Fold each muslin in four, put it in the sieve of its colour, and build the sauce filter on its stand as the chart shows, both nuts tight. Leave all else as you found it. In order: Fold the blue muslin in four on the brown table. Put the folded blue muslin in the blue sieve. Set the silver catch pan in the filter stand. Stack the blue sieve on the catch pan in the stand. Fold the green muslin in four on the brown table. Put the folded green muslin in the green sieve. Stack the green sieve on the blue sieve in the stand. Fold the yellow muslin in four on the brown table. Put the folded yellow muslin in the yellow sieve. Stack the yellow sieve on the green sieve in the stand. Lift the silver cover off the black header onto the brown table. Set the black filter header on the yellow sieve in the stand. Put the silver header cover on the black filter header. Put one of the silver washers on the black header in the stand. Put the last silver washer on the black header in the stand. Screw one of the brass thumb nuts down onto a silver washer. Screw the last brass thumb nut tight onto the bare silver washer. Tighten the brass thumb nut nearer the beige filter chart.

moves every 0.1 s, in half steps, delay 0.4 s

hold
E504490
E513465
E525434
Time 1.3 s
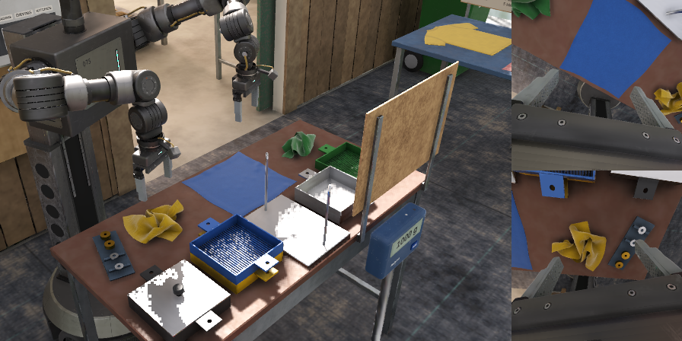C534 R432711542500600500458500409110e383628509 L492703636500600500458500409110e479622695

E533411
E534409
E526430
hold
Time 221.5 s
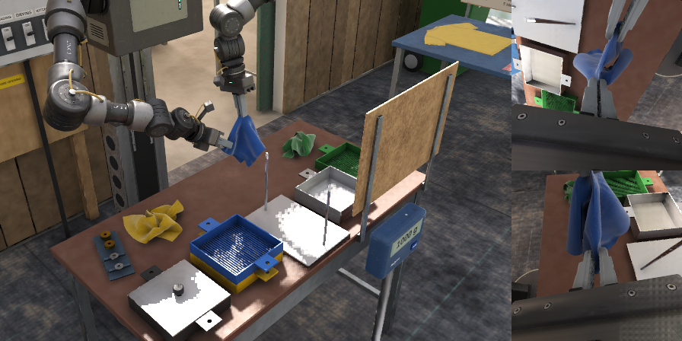C534 R478715606564560548570479432010e382651545 L489696617517598488430521568002e521597652

R489456500484504527500 L504514518490504521510
R489458500483504525500e568424495 L503514517488502522506
R490456501483504525500 L501512518486498525509
R493454504483504525500 L501510518484494527500
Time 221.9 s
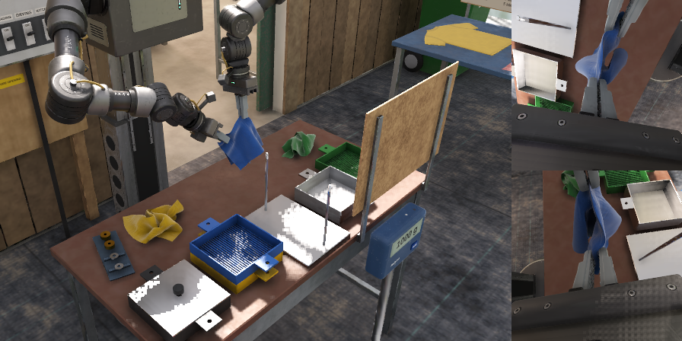C534 R476709605557571541571483431010e385644543 L490698619508598483429518568002e527600658

R494452506484504524500 L503508520481490529516
R497452508483504522500 L504506521481490529500e545546601
R497456508483502522500 L503506523480490528509e540546604
R496460507483502522500 L498504521480490528500e533550605
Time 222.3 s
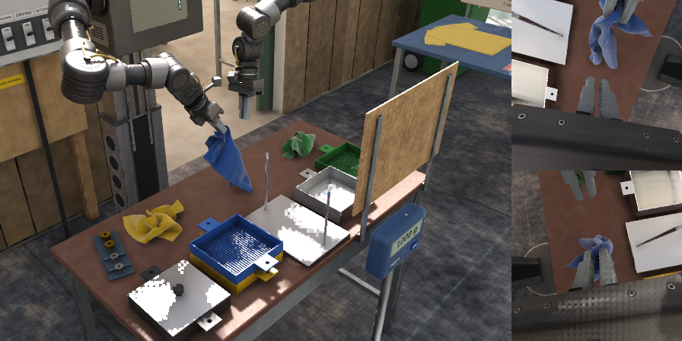C534 R474701605546584531571487431010e397630541 L490701622493597475427512567015e538606671

R496468504484502521500 L494506520480488528503e523556601
R497474503488502517500 L494506514478486524500e516558596
R499480504493502513500 L491508511476482518500e507558588
R499484504 L490510513473480512500e500562586
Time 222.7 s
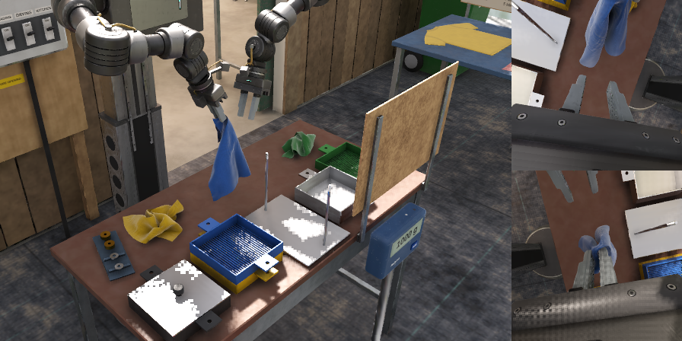C534 R473692606533592520571490431010e412615545 L491702626477589462421506561033e547615690

R500484506500500506500 L487510513472478508500
R501486504 L487512515472476508500
R501486504500500506500 L486510517472476508500
R501488504 L484514521473476507500
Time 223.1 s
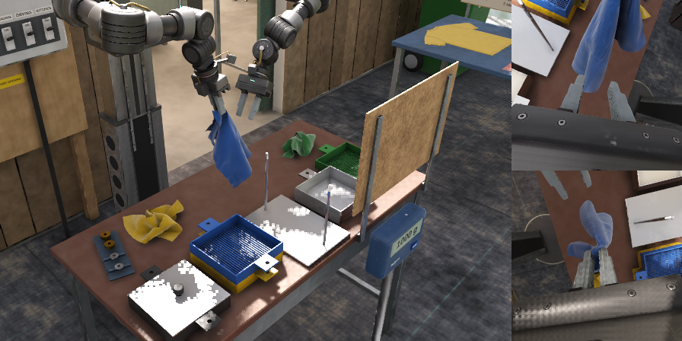C534 R473687607523597512571492430010e421605551 L490703629469578446414502552036e551626709

R501488504500500506500 L481514521470476507500
R501488504 L480514522470478507500
R500490503501500504500 L480514525472476508500
R500490503500500503500 L477514525473476507500
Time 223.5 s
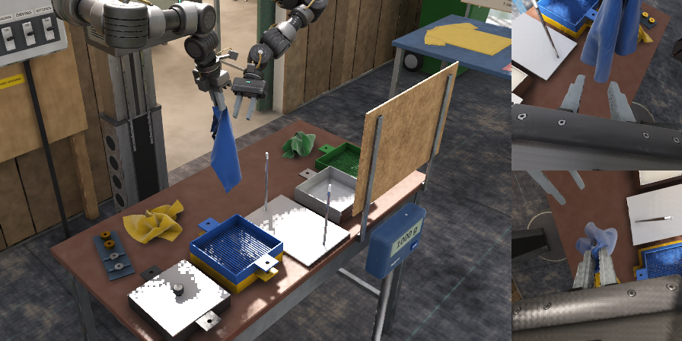C534 R473684608520597512571494430010e423602553 L487705632476565428407506537036e548640725

R500492503499500504500 L477516525472476505500
R500492503499500504500 L476518527470476507500
R500496503500500506500 L473518529470476507500
R500496503 L471518531470476507500e423566530
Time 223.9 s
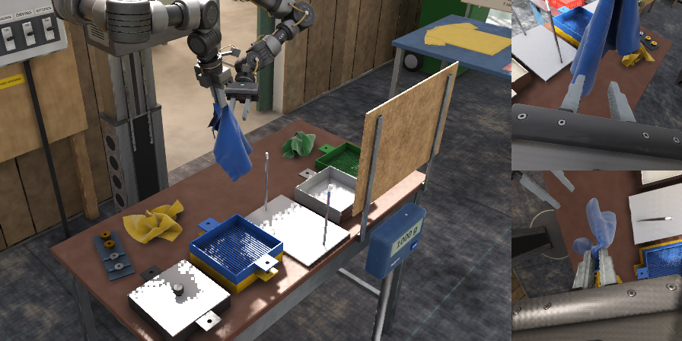C534 R473682609517598513572497430010e425600554 L483708637485549414402506520036e538657741

R500498503501500504500 L470520532473476507500
R500498500 L476516527477480505500
R500498500500500503500 L480512520482484504500
L490506510
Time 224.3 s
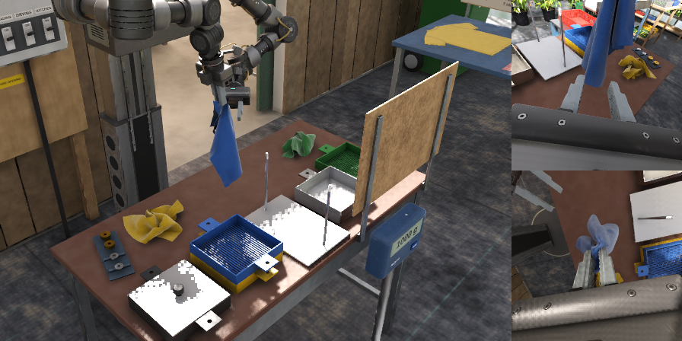C534 R473681609514598512572498430010e426599555 L479712643498532405400504503036e524672751

hold
hold
hold
hold
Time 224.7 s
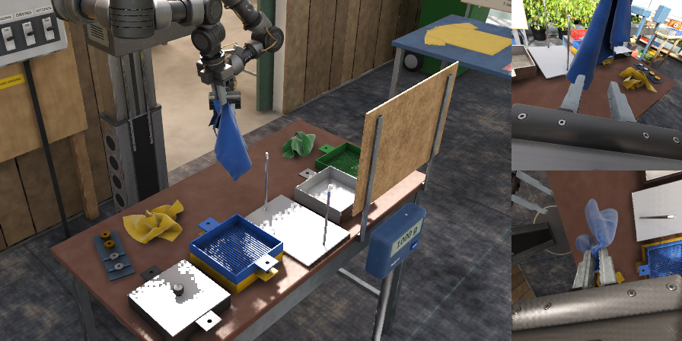C534 R473680610512598512572500430010e427598556 L474715648509518402400500490036e511682755

R500500500
hold
hold
hold
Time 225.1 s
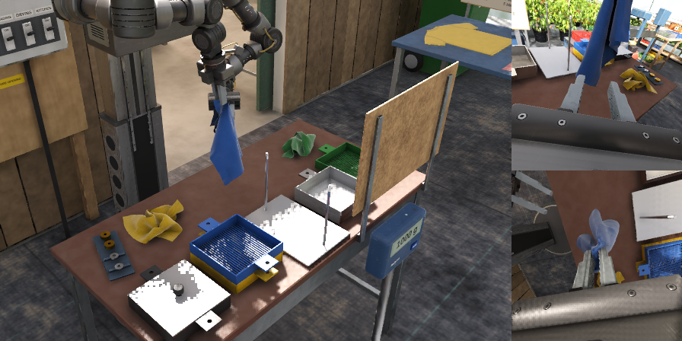C534 R473680610512599512572500430010e427598556 L474715648510517402400500490036e509683755

hold
hold
hold
hold
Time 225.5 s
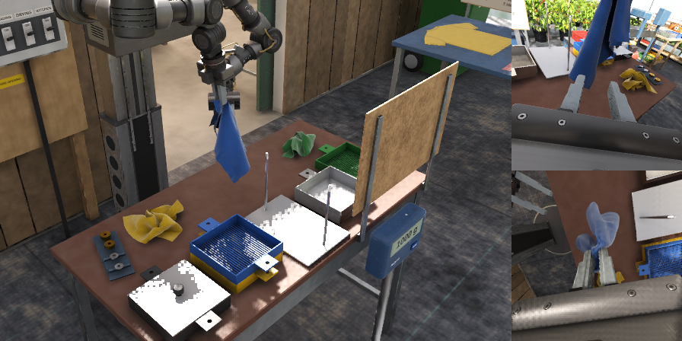C534 R473680610512599512572500430010e427598556 L474715648510517402400500490036e509683755

hold
hold
hold
hold
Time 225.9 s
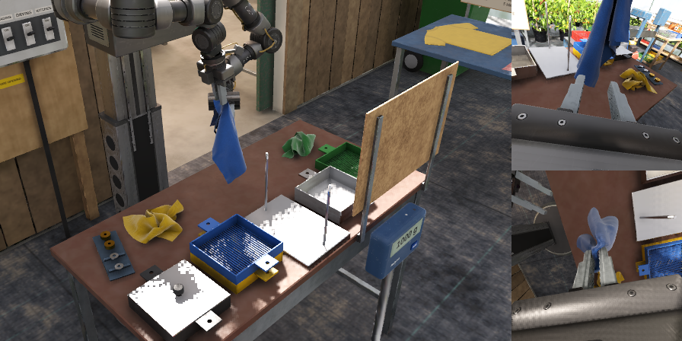C534 R473680610512599512572500430010e427598556 L474715648510517402400500490036e509683755

hold
hold
hold
hold
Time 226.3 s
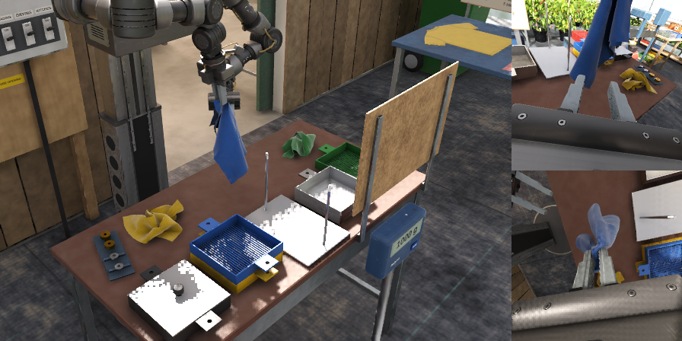C534 R473680610512599512572500430010e427598556 L474715648510518402400500490036e509683755

hold
hold
hold
hold
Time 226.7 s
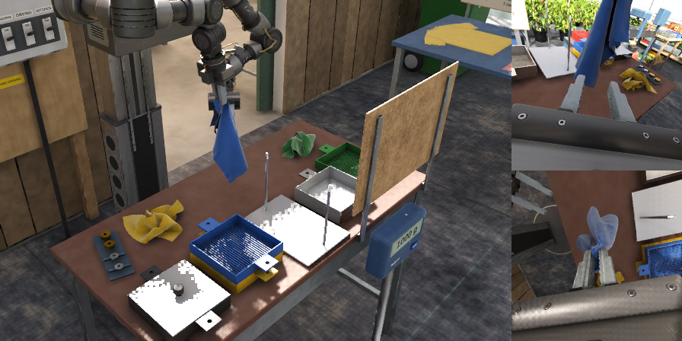C534 R473680610512599512572500430010e427598556 L474715648510518402400500490036e509683755

hold
hold
hold
hold
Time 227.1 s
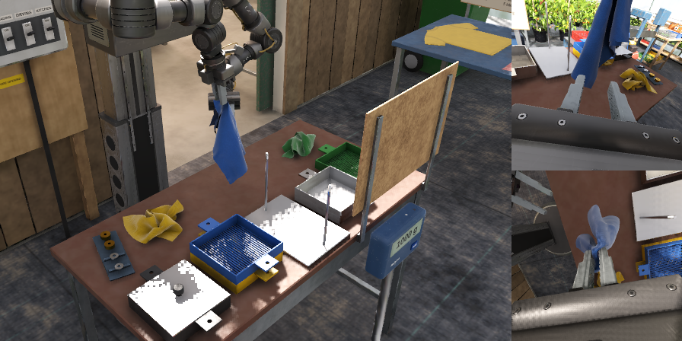C534 R473680610512599512572500430010e427598556 L474715648510518402400500490036e509683755

hold
hold
hold
hold
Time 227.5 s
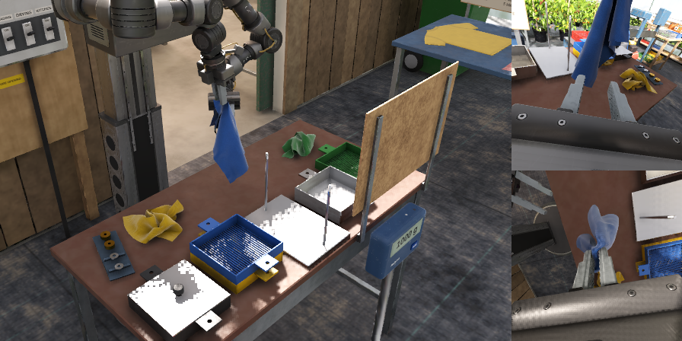C534 R473680610512599512572500430010e427598556 L474715648510518402400500490036e509683755

hold
hold
hold
hold
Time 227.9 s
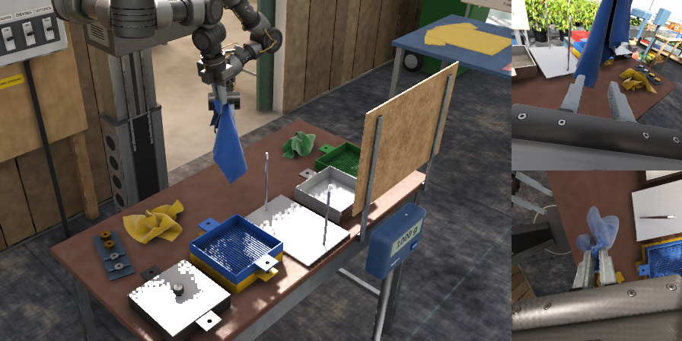C534 R473680610512599512572500430010e427598556 L474715648510518402400500490036e509683755

hold
hold
hold
hold
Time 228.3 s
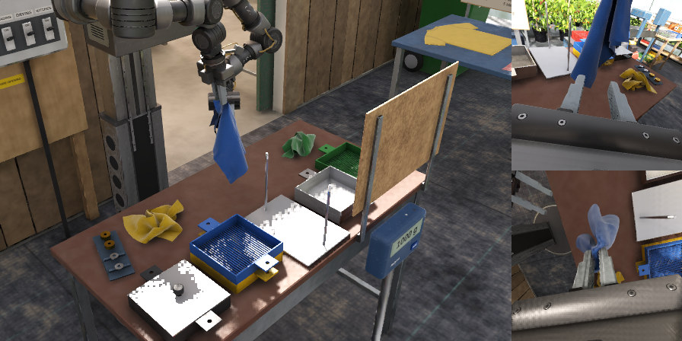C534 R473680610512599512572500430010e427598556 L474715648510518402400500490036e509683755

hold
hold
hold
hold
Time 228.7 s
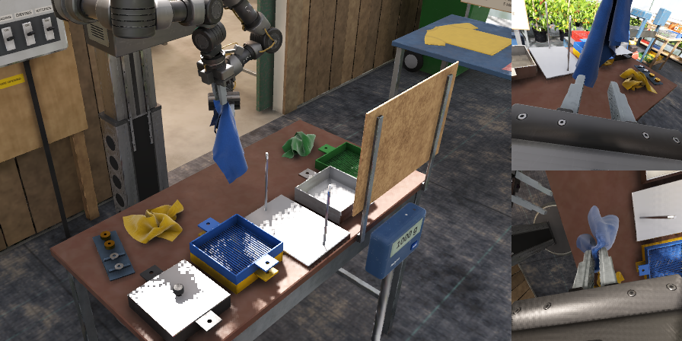C534 R473680610512599512572500430010e427598556 L474715648510518402400500490036e509683755

hold
hold
hold
hold
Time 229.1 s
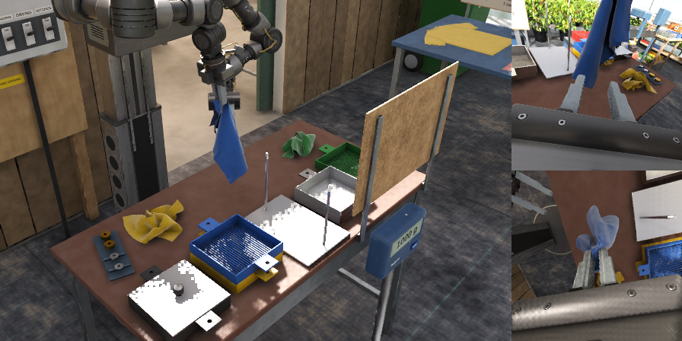C534 R473680610512599512572500430010e427598556 L474715648510518402400500490036e509683755

hold
hold
hold
R500500500499506501500e503488503 L496494499500496500500
R501500501499510501500e507478510 L494488497500494500500
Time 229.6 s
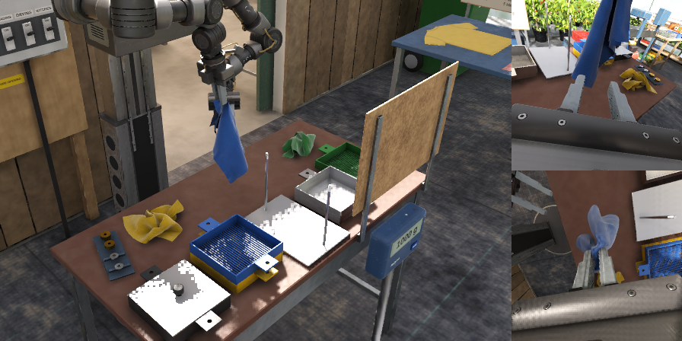C534 R473680610512599512572500430010e427598556 L474715648510518402400500490036e509683755

R503500503500516503500e507476510 L490482493499488501500
R503500503500520503500 L489478491497486500500
R504498501499524504500 L487474487497484500500
R503498500497524503500 L490474487499484499500
R504500501497524503500 L490476487499484499500
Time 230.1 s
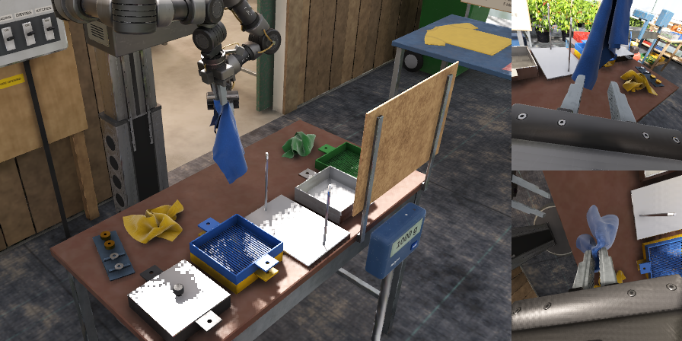C534 R474680610512599511568500427010e428596557 L473714647512517402401500487036e508684755

R504500501497524503500 L490478490499484499500
R504500501499524504500e511492511 L490480490497484500500
R501500501499524504500e511478514 L490482490497484500500e441526491
R501500501497524503500e511470517 L490486490497484500500e435526493
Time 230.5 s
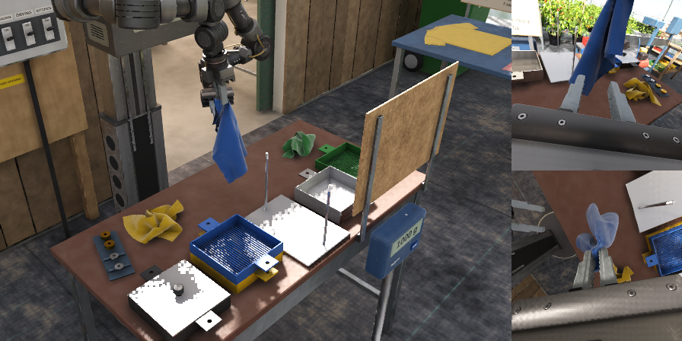C534 R474680610511599508556501417010e430594559 L471709645523516404403500477036e500689753

R501500501497524503500 L493488490499482499500e432524496
R501498501499524504500 L494492491499484499500e434520495
R500500500499524504500 L493494490500484500500e435518493
R500500500499524501500 L493498490499484501500e436516492
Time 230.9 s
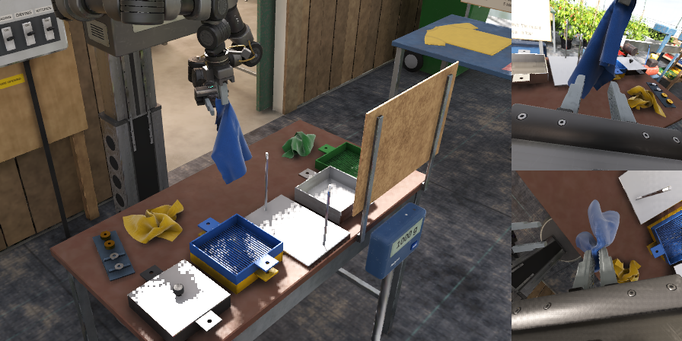C534 R475681610510599505541501409010e432593562 L469705643533515407406500467036e490694751

R499500499500524500500 L494498491500484500500e437514489
R499500499500524500500 L496500490499484499500e439510489
R500500500500524500500 L497500489499484499500e441510488
R501500501500524500500 L499500487499486499500e442508486
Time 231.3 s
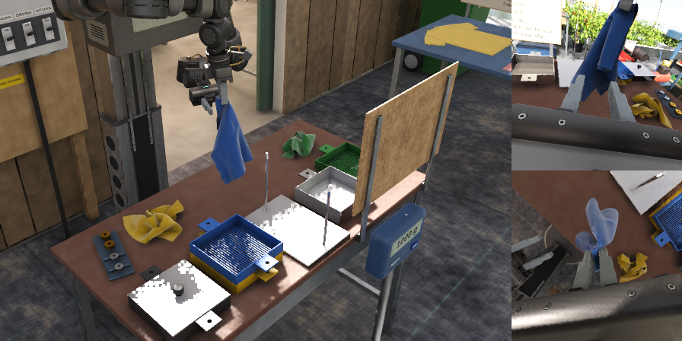C534 R475680611508600502526500403010e434590564 L468704641543514411410500456036e477699750

R500500500500524500500 L502500487499486499500e445508484
R500498500500524500500 L503498486499484499500e445504481
R500498500500524500500 L503500486499484499500e445502478
R500500500500524500500 L503500483497484500500e447502477
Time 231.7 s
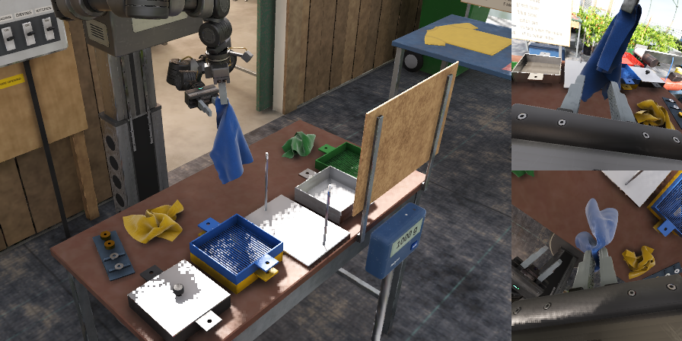C534 R475680610508600501509500400010e435590565 L467704639553513416415500447036e465701748

R500500500500524500500 L504500485499486501497e449502477
R500500500500524500500e503486509 L506498483500486500500e449500474
R500500500500522500500e503474511 L507500485499486499500e452498474
R499500501500518500500 L506500489499488499500e458498480
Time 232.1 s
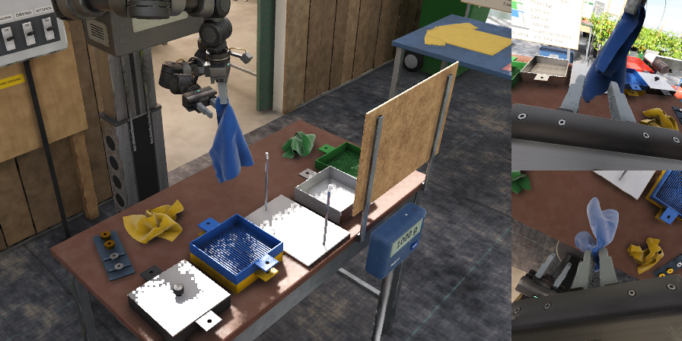C534 R475680610508600500492500400010e435591565 L468704636561511422421500438036e454702744

R499498501500514500500 L504502493499490499500e466496485
R499500501500508500500 L501500496e479498493
L500500497500498500500
hold
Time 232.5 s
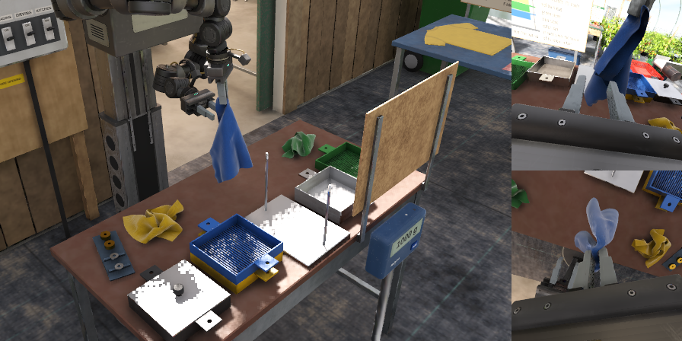C534 R475680610508600498477500403010e436588567 L469704633569510428428500431033e444702739

hold
hold
hold
hold
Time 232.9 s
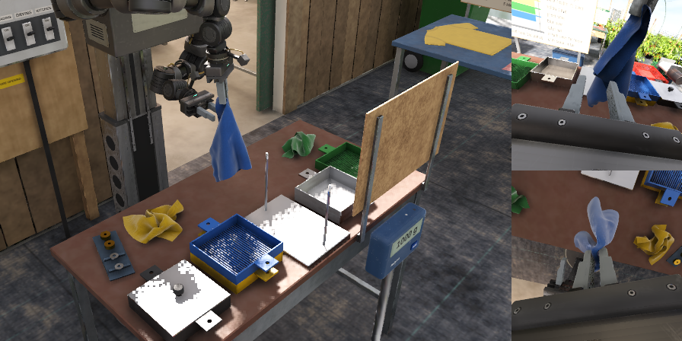C534 R475680610508600498472500404010e436588567 L470704632571510431430500428033e439702737

hold
hold
hold
hold
hold
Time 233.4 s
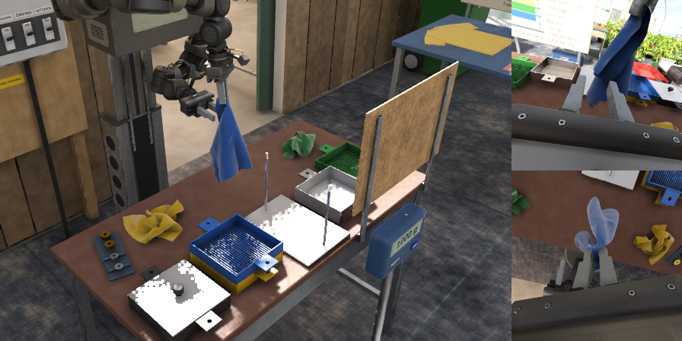C534 R475680611508600498472500404010e436588567 L470704632571510431430500428033e439702737

hold
hold
hold
hold
hold
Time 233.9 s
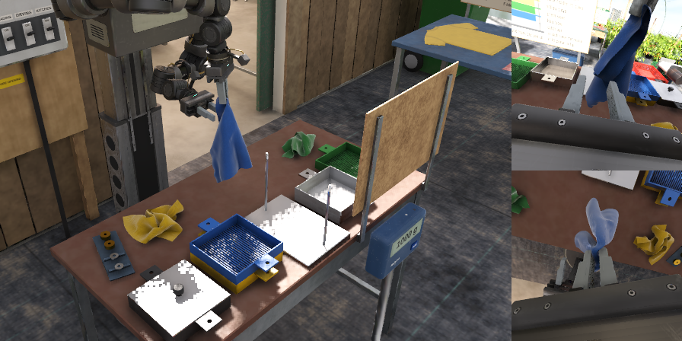C534 R475680610508600498472500404010e436588567 L470704632571510431430500428033e439702737

hold
hold
hold
hold
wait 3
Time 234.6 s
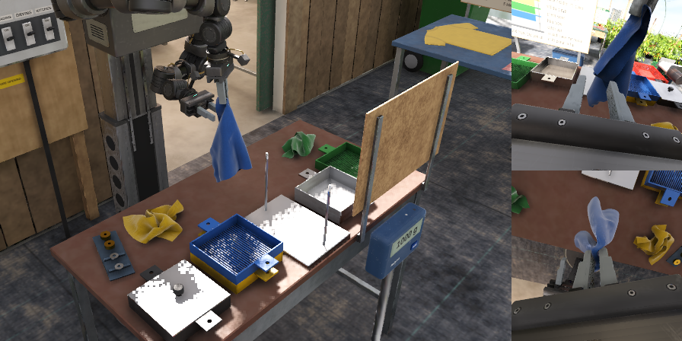C534 R475680610508600498472500404010e436588567 L470704632571510431430500428033e439702737

hold
L501500496501498501500
L506498492504496504500
L509498486506494506500
L510498482507492507500e468496473
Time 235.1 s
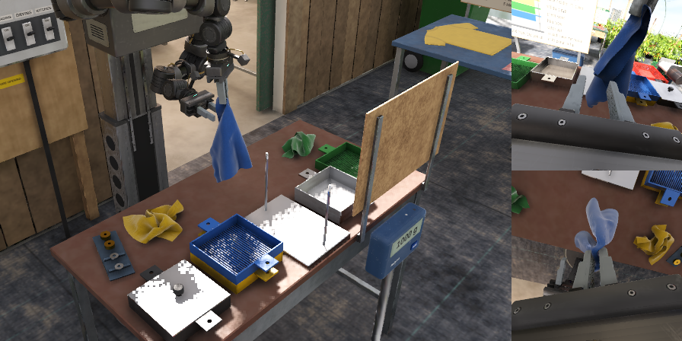C534 R475680610508600498472500404010e436588567 L470704632571510431430500428033e439702737

L512500480508492509500e459492470
L513500482507492510500e459492470
L516500485504494507500
L519502485503496503500
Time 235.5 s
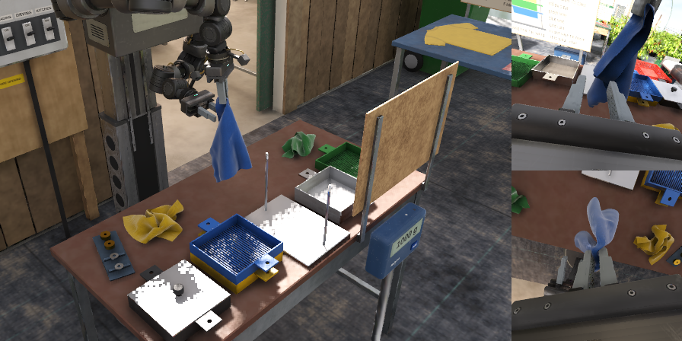C534 R475680611508600498472500404010e436588567 L471703630573514433432500426033e438702735

L520502483
L520504483
L517504483
L517506486
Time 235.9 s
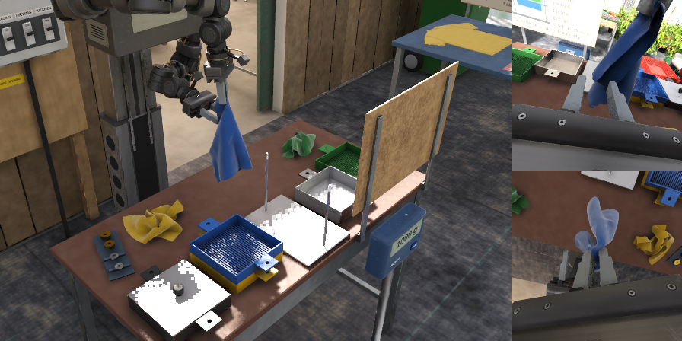C534 R475680610508600498472500404010e436588567 L474704626575521437436499423033e431701729

L514504489
L513504493
hold
hold
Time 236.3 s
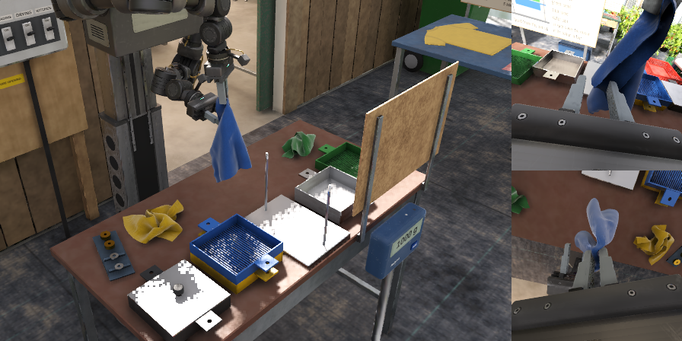C534 R475680610508600498472500404010e436588567 L478704623575521438436500423033e433701726

hold
hold
hold
hold
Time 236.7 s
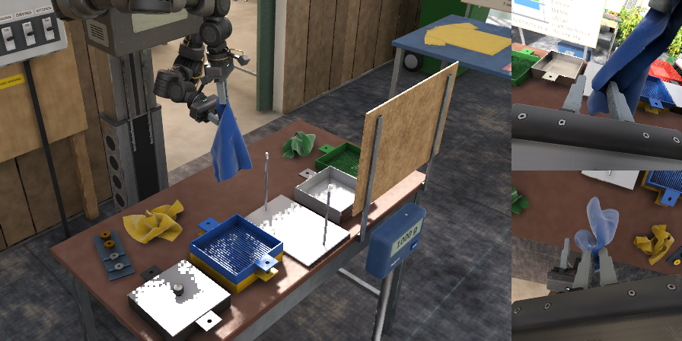C534 R475680610508600498472500404010e436588567 L480705622575521438436500423033e435702724

hold
hold
L500500500
L500500500500498500467
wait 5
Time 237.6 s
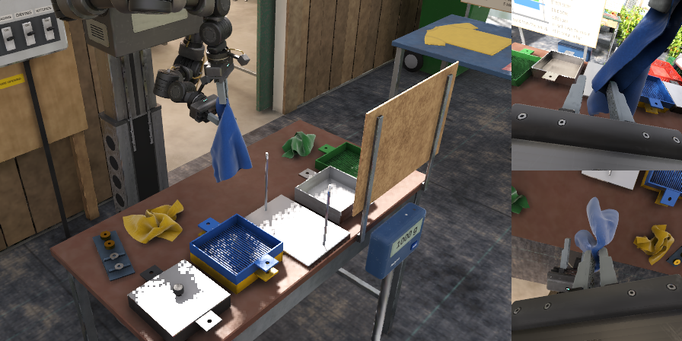C534 R475680610508600498472500404010e436588567 L480705622576521438437500423033e434702724

hold
hold
hold
hold
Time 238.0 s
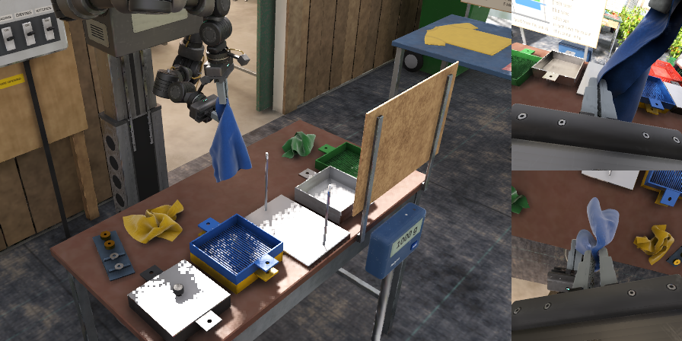C534 R475680610508600498472500404010e436588567 L480705622576521438437500422002e434702724

R500502500501498499500 L503504503501508501500
R500506500500492497500 L506508506501516501500
R501510501500486497500 L510510507504526501500
R504514501499484496500 L513512510504532501500
R504516501500482497500 L514514512506536503500
R501514501500480497500 L513514513506538503500
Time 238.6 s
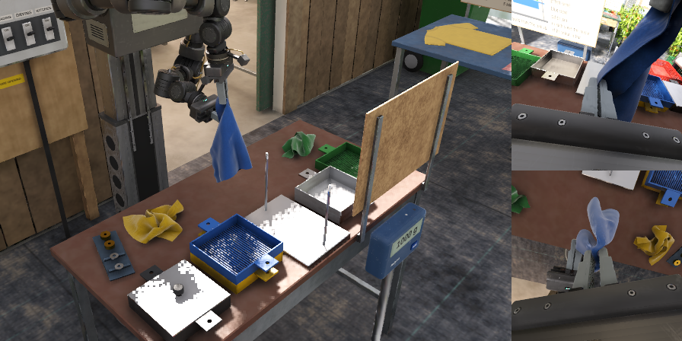C534 R475681610509600498473501404010e436588567 L480706622574522436435500424002e435702724

R500512500499480496500 L511510511506538503500
R500512500499480496500 L511510511506538503500
R500512500499480496500 L511510511506536503500e631474548
R500512500500480497500 L511510511506536503500
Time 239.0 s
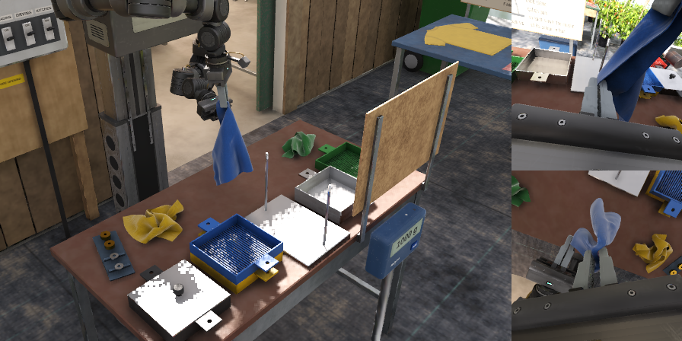C534 R476684611511599499484501401010e436590566 L482708624558525423420501440002e449704735

R500510497500480497500e496502496 L513508510506536503500
R500510497499480499500 L510508510508538503500
R499510499497480497500 L510506510508538503500
R499510499499482496500 L508506511508538503500
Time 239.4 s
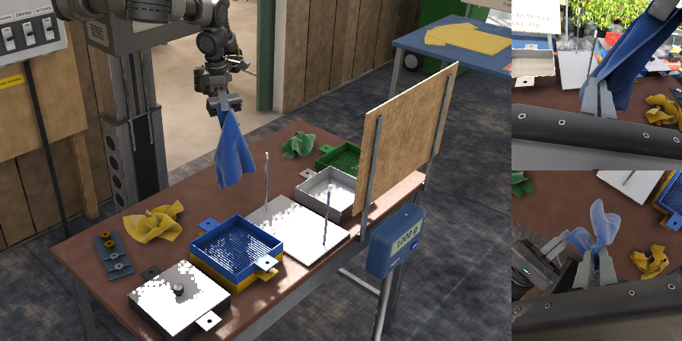C534 R476687611514599501498501400010e435593565 L484709626537528411407501462002e472701746

R497508497500482494500 L508506511510536502500
R497508497500482494500 L508506511514534500500
R497508497502484493500 L511506511518532496500
R497506497502484490500 L513504510523530495500
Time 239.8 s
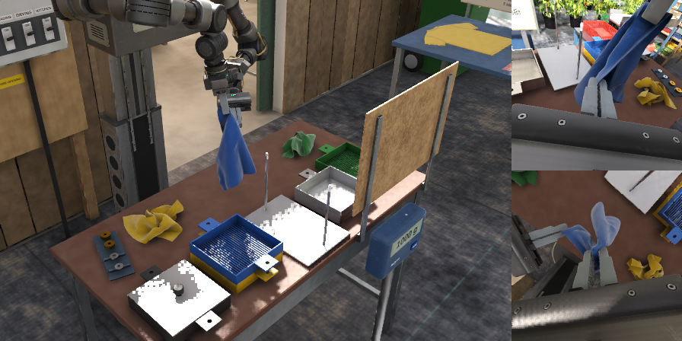C534 R477689612516599503512501401010e435594564 L486710627513532406401501486002e497691751

R496504499502484490500 L515500510524530493500
R494504500502484490500 L517498509524530493500
R494504500503486492500 L517496509523530492500
R494504500503486492500 L517494509523530492500
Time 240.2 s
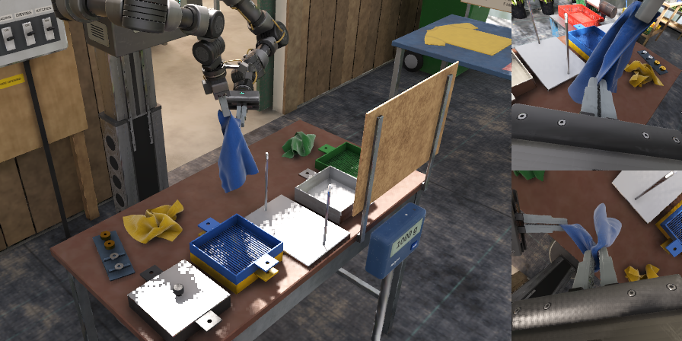C534 R477692612521598506523501403010e433597562 L487710629493540409400503509002e516679752

R493506498503484492500 L517490509526530492500
R493506498502484490500 L517490509526530492500
R490506498502486490500 L515488507526530492500
R489508500503486492500 L513486507524530493500
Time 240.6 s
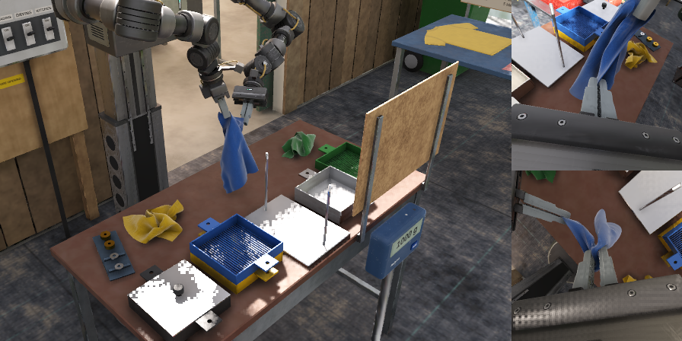C534 R477693613527596511533502406010e429600558 L490709630478554418404505529002e529668746

R487510501503484492500 L511482509523530492500
R489510500502486490505 L510482510524528490500
R487514501506490486500e464528471 L508478509524524488500
R484518498509496483510e448544467 L506474506523520486500
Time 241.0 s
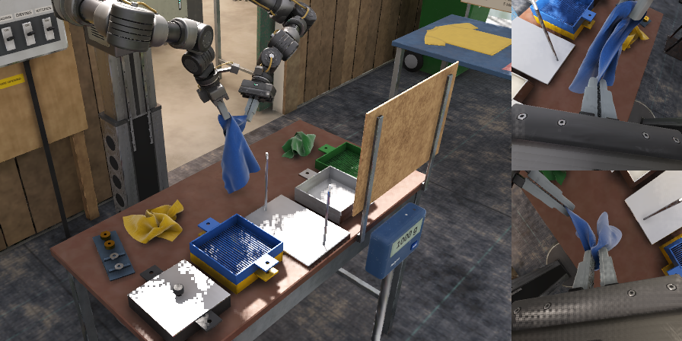C534 R476694614533593516542501409010e425605554 L492706631466566433413504548002e539658736

R479524495510500479500e430566462 L503466503520518483500
R477524497514502475500e411578461 L497458497519518482500
R472530494514504475500 L494452494519516482500e514432417
R468534492516506473507 L492448494519516482500e511418414
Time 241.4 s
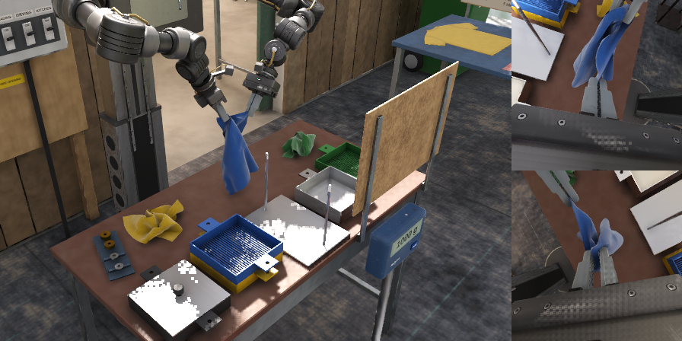C534 R475697614540589523550500413018e419610550 L494702632461578451422501563002e545649724

R466538494515506472500 L492446494519516482500e507406415
R465538495515506472507 L494446494519516482500e500400419
R465538498513504473500 L494448494519516482500e491398419
R469534500513506473500e428554509 L493452496516516482500e484402426
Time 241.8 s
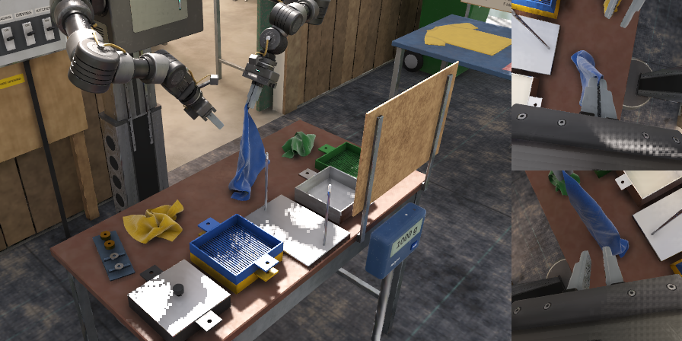C534 R470702614554579530548500412026e403624542 L494694632466587465430502571002e548638710

R474532505512510472500e401580530 L493462496514516483500e481412438
R479528507510514470500 L494466494512516486500e480418447
R476530510509520472500 L492470494509518489500e477426456
R476528510506524472503 L487470493504520490500e478430466
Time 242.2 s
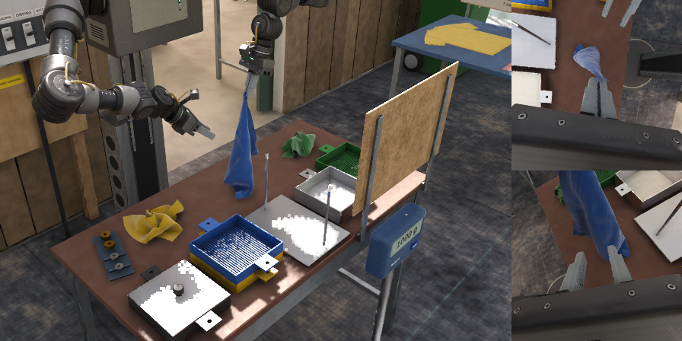C534 R463710613568565534545500411034e379643541 L492684631475594479438501579002e548618694

R476528512506526472500 L489470491504520490500e472428466
R476526512506526472500 L490472493504520490500e472434468
R476526515507524470500 L489476491506520492500e467442466
R474524517506524472500 L487478490506520492500e468450467
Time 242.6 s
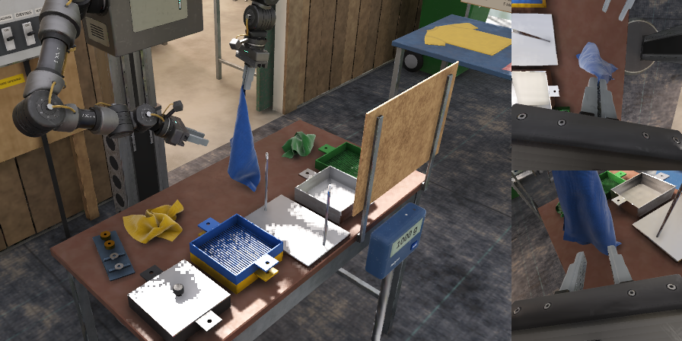C534 R459716614582549530535499406034e362658548 L491677629482598489448500585002e544602683

R471526519506526472500 L486480491504520490500e464446468
R471524519507524473500 L486482491504520490500e465454470
R476520518506520477500 L489486494503516492500
R483514514503516483500 L490490496503512494500
